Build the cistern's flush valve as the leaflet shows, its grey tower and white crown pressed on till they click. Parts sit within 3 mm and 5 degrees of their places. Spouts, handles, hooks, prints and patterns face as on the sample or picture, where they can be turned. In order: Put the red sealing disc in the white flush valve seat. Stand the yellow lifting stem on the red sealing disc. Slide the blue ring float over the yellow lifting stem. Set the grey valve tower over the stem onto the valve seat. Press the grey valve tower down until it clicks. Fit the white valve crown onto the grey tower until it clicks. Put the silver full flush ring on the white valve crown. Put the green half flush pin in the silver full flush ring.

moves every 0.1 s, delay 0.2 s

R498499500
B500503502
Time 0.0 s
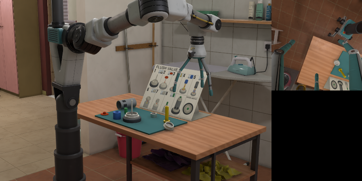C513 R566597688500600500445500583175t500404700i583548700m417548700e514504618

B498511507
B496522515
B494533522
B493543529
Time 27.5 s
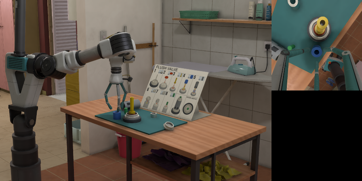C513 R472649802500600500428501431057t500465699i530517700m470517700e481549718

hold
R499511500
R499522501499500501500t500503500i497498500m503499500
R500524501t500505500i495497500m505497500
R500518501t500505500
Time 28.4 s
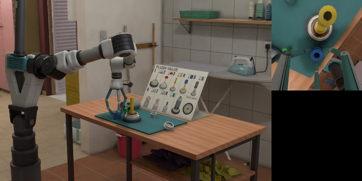C513 R472657803499600500428499431044t500472699i524514700m475514700e482550721

Rt500507498i490495497m510494497
Rt500512496i484491494m516491494
Rt500514496i482490494m518490494
hold
hold
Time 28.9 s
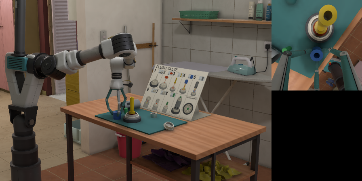C513 R472657803499600500428499431040t500474699i523513699m477513699e482550721

R498496499
R498492499
R499483499
R500474500
R502462499
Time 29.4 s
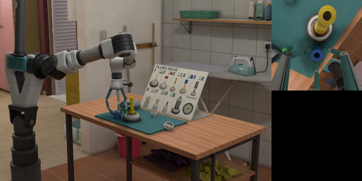C513 R472656802499600500428499431040t500474699i523513699m477513699e482550721

R504453498
R507443496
R510437495
R516436493e492500482
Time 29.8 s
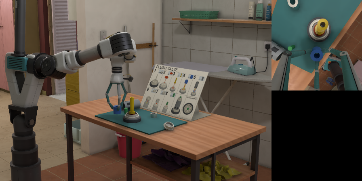C513 R473646802499600500428500431040t500474699i523513699m477513699e480548717

R523439489e493503482
R534453485
R542469481
R541489481
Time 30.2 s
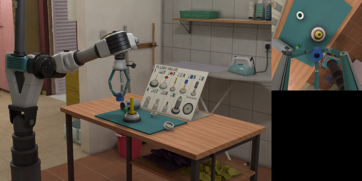C513 R478627800499600500428500431040t500474699i523513699m477513699e477547712

R534503484
R522506490
hold
hold
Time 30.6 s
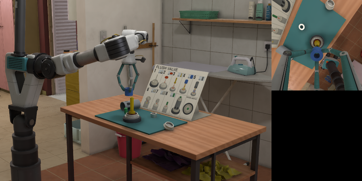C513 R491621795499600500428499431040t500474699i523513699m477513699e477552707

hold
R498499500500500499500
hold
R498499500
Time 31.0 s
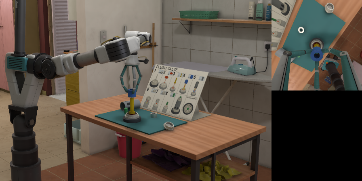C513 R494622793499600500428499431040t500474699i523513699m477513699e477554706

hold
R499500500
R499502500
R498504500
R498505500
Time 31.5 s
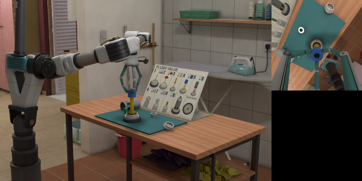C513 R494622793500600500428500431040t500474699i523513699m477513699e477554706

R498505500
R498504500
hold
hold
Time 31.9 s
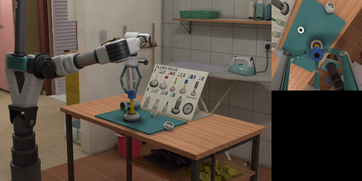C513 R494624793500600500428500431040t500474699i523513699m477513699e477555706

hold
R499498500
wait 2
Rt500512497i481491494m518489494
R498505500
R499518500
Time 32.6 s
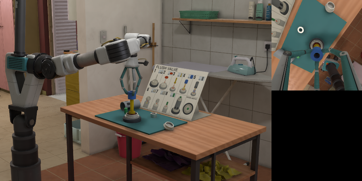C513 R494625793500600500428500431040t500474699i523513699m477513699e478555706

R499532500
R499543500
R498544500
R498537500
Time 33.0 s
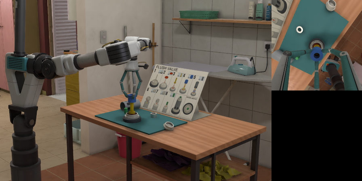C513 R494631793500600500428500431040t500474699i522513699m477513699e478557706

R498524500
hold
R499505500i482490494m518490494
hold
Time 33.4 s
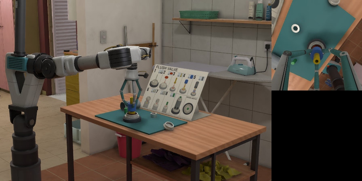C513 R494643793500600500428499431040t500474699i522513699m477513699e480562706

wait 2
Rt500506499i491495498m509495498
Rt500500501i500500501m500500501
Rt500499500i501501500m499500500
Rt500499500i501501500m499501500
Rt500498499i501501499m499501499
Rt500497500i502501500m498501500
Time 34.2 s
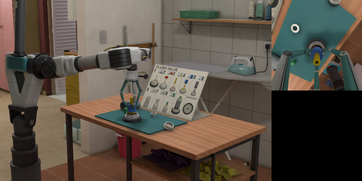C513 R494643793500600500428500431043t500472699i524514700m475514700e480563706

Rt500497500i503501500m497501500
Ri503502500m497502500
Rt500499500
Rt500499500
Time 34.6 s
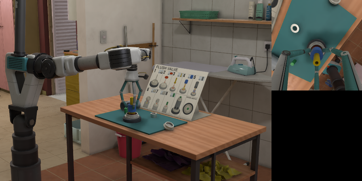C513 R494644793500600500428500431049t500469699i526515699m473515699e480563706

R498492500t500494500i505502500m496503500
R498482500t500488500i510505500m491505500
R498468500500498500500t500484500i514507500m487507500e498495498
R499456500500495500500t500483500i515509500m485508500
R498451506500493500500t500488500i511507500m489507500
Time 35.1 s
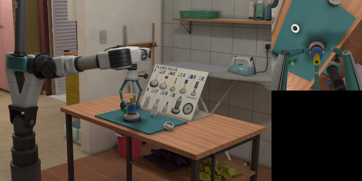C513 R494642793500600500428500431062t500463699i532518699m468519699e480563706

R498454515500492500500
R496468529500492500500
R495486544500491500500
R494502556500490500500m499500500
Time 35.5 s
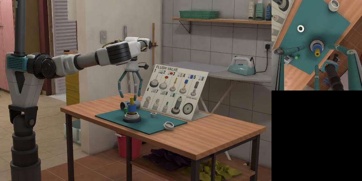C513 R494628795500600500432500427096t500445699i547527699m453527699e478555707

R493512564500490500500
R493517568501489500500
R492520569501489500500
R493520570502489500500
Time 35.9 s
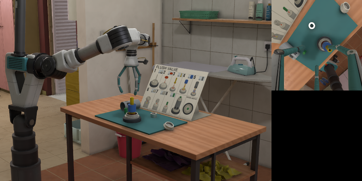C513 R493626810500600499440499420097t500445699i548528699m452528699e479540724

R493520569502489499500
R493521568502489499500
R492522567501489499500
R493525558501491500500e501518560
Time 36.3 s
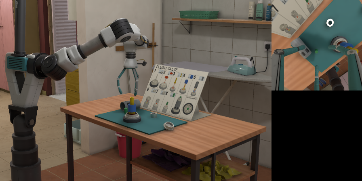C513 R491633832500600499450499414098t500445699i548528699m452528699e480534747

R494528543501493500500
R496525526
R498516512
hold
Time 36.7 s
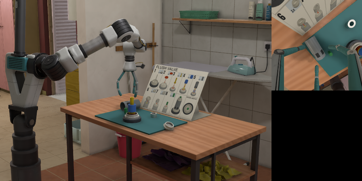C513 R490641851500600499459499409098t500445699i548528699m452528699e479537768

hold
hold
hold
R498510499
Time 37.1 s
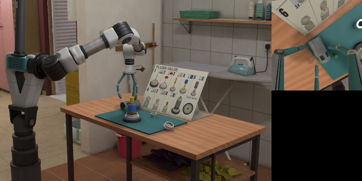C513 R490645854500600500460500408098t500445699i548528699m452528699e480540771

R498521500
R498529500
R499529500t500503500i498498500m503499500
R499523499t500509500i493495500m507496500
R499515499t500513500i490494500m510494500
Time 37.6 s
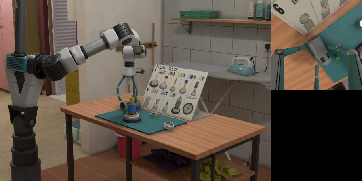C513 R490650854500600500460500408098t500445699i548528699m452528699e480542772

R499508499t500512500i489494500m510494500
Rt500512500i489494500m510494500
Rt500499500i501500500m510494500
Rt500505499i492495499m508496499
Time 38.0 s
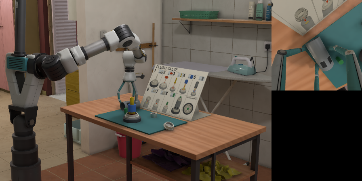C513 R490656854500600500460500408077t500457699i539523699m461522699e481544774

Rt500517497i476486495m520489495
Rt500528494i463480490m533482490
Rt500528493i460478488m536481488
Rt500528493i456475487m537481489
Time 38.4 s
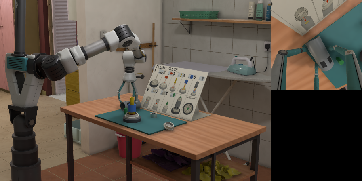C513 R490657854500600500460500408070t500461699i539522699m465519699e481544774

R498499500i456474486m536483489
R498496500i458475487m536485489
R498492499501500500500
R498483496502500499500m536486489
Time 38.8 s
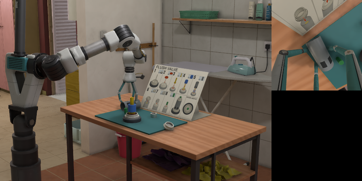C513 R490657854500600500460500408064t500465698i539522699m468516698e481544774

R499475492505499498500
R499468483511497494500m537487489
R498464474518494490500
R497462464524492487500e504493405
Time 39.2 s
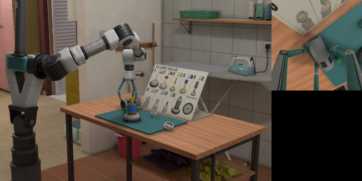C513 R490652853501600503461503408065t500465698i539522699m468516698e481542771

R495462459527490485500e502507391
R494466458526490484500e500525389
R494469461525491484500t500525494m537487489
R494474467521493486500
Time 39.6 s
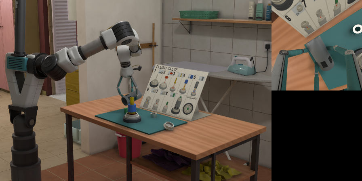C513 R491640844514595528471531410065t500465698i540522699m469517698e482538744

R495480475517494489500e498579425
R493484484513495491500i457476487m537488489e500593445
R493488489510496492500e501616462
R495488489509497493500e494627475
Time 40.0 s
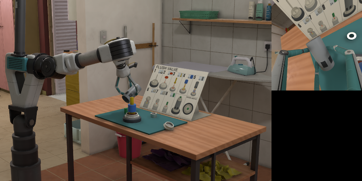C513 R491632834524583551485555418065t500466698i540522699m469518698e480554713

R498488487509498493500t500526493m533480489e485623483
R500487482510498492500e473615484
R499482474515497488500e454612476
R499478465519496484500m535483489e433607465
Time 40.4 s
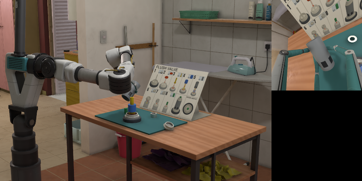C513 R489628831528575560493564424064t500466698i540523699m469517698e480590703

R500475457523496481500t500525494i459472488m535486490e410605460
R501475452524497478500e393598463
R500477449526497477500e376588470
R500481448526498476500m534487489
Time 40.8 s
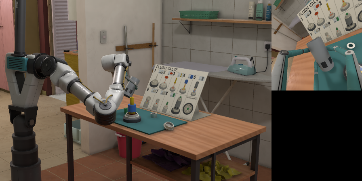C513 R490620823534555576508579439063t500467697i539524699m470515698e463623694

R500488446526499476500
R501494445525500476500
R503503449521501480500i458472487m533487490
R503510457516502485500
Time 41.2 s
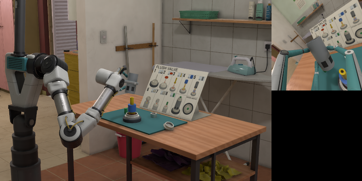C513 R490613808541522589531588464063t500467697i541523700m471516698e424649687

R502511471
R500507485505501495500i456476487m531482489
hold
hold
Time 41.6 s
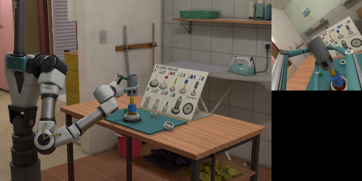C513 R491614795544501590544587477063t500467697i541522700m471517698e393660694

Ri458473487m534485489
R499499500
R499500500
R498507500499500499500
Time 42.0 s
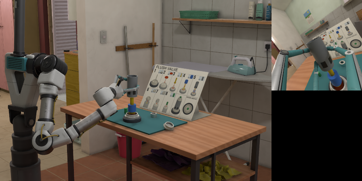C513 R491614794544499590545586478062t500467697i539524700m470514698e390661696

R497517500498500498500i459473487m534486489
R497526500498500498500
R498532500
R499537500499500499500
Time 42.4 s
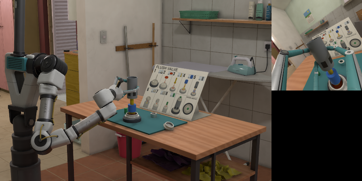C513 R490617794544500590546586477062t500467697i540523700m470515698e388662697

R499541500
R499540501497500500500
R498535502495500501500i459472487m534486489
R498523501495500501500
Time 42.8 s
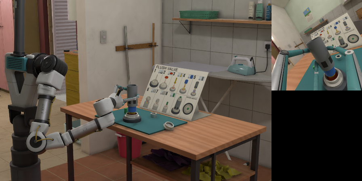C513 R490629794544500590547585477062t500467697i540523700m471515698e381665703

hold
R499505500
hold
hold
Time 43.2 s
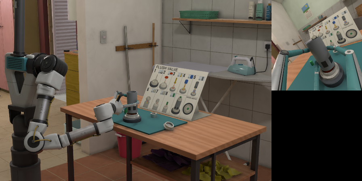C513 R490637794544504590546584473063t500467697i541522700m471516698e378665704

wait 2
R498500501501500502500
R498501501502500503500
R498503502502500503500
R499504503
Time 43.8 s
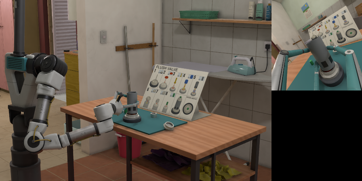C513 R490638794544505590546585473063t500467697i541522700m471516698e378665704

R500505503501500501500
R499505501501500500500
R499506499502500499500
R498507498503500499500
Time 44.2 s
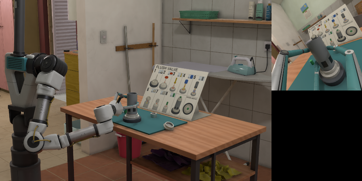C513 R490639795544504590544586474063t500467697i541522700m471516698e377665705

R498506499
hold
hold
hold
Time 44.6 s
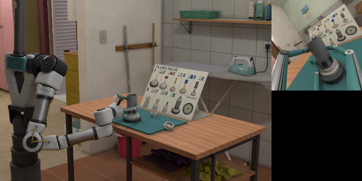C513 R490642795544502590544587477063t500467697i541522700m471516698e375666708

hold
Rt500513497i478486496m517493496
Rt500501500i500500501m500500501
Rt500499500i501500500m499500500
Rt500499500i501500500m499500500
R499499500t500499500i501500500m499501500
Rt500498500i501501500m499501500
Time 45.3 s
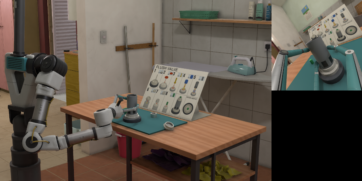C513 R490642795544501590544587477068t500464698i544524700m469517699e375666708

Rt500488501i506504500m489507500
Rt500486501i508506499m488508500
Rt500489501i505504499
Ri501501500
R497495496i497499500
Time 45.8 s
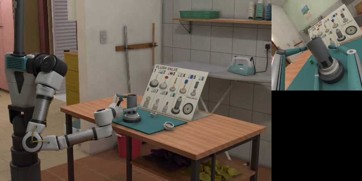C513 R490642795544501590544587477091t500451699i550528700m458524699e375666708

R493489488i496498500
R490480481497500501500i496498500
R488473477493500503500i496498500
R490469480486500506500
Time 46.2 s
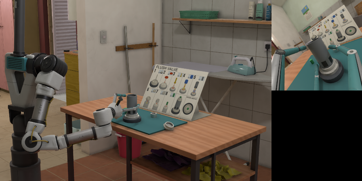C513 R489640793544502590544587477092t500449699i548528699m456525699e374666708

R493470487479500510500
R496471496473499512500t500506500i496498500m505497500
R499473502470499514500t500512500i492495500m510494500
R501474506469500515500t500512500i490494500m511494500e607416436
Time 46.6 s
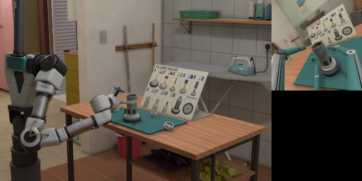C513 R486633786543519588538585463089t500449699i545526699m456525699e378656691

R502474509469501515500t500512500i490494500m510494500e617426464
R504474510469501515500t500511500i490494500m510494500e624430490
R505475511469501515500t500504500i491494500m504498500e625435513
R507475511468502515500t500504500i496497500m504498500e622432529
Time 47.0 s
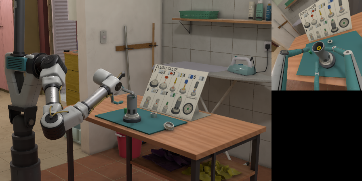C513 R486627787536554576525573436060t500465699i533519699m469518699e409631668

R509476513468502514500t500501500i499500500m501500500
R510480515468501514500t500508499i492496498m509495498
R511485518468500514500t500501500i498499500m501499500
R512489519468500514500t500505499i493496498m506496499
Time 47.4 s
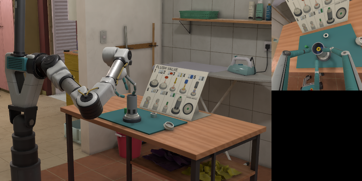C513 R488622788525581552514551415048t500470699i527516700m474515699e448610674

R513494520467500514500t500497501i503501501m497502502
R511499519470500514500
R509505515474500512500m496502501
R506507510481500508500
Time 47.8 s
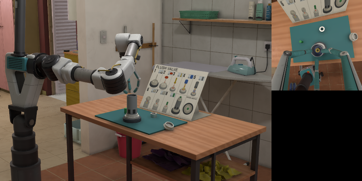C513 R492621792510597521508520402041t500473699i523513699m477513699e473587693

R503505505489500504500
hold
hold
hold
